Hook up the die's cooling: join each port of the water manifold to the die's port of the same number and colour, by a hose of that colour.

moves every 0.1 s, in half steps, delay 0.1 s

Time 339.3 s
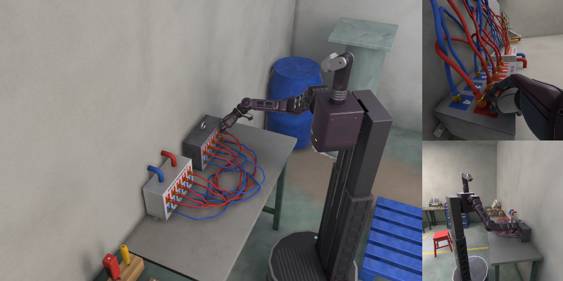C539 R504848707438574526457496410000t514552596i523548606m504531596r492535550l482534545e601806698

Rr500500501l501499501
Ri498495498
Rr500500501
R499500499500500500500i498495498l500500501
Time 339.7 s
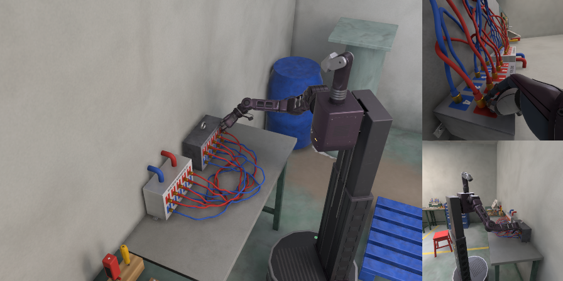C539 R504848707438574525457495410000t514541602i522548606m504533598r492535550l482534545e601806698

Ri498495498r500500501
R496502499
R496502499i499495498
hold
R494506503501500499500t498492502i499500499m500513506r500499501l500500501
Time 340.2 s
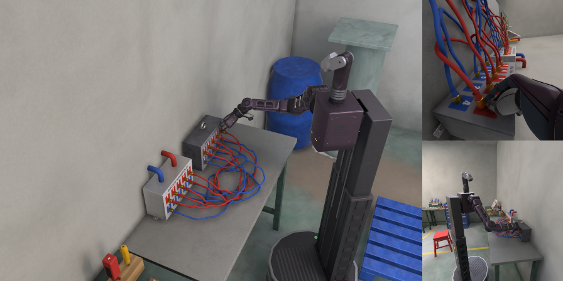C539 R504848707438574525457495410000t514540602i521546605m504535599r492535551l482534546e601806698

R495510509504498498500t498484503i500507500m500519507r500500502
R495510509t498479503i500511500m500523507r500500503l500500501
Rt498480503i500511500m500524507r500500502l500500501
R490506502i500508500m501524507r500500502l500500501
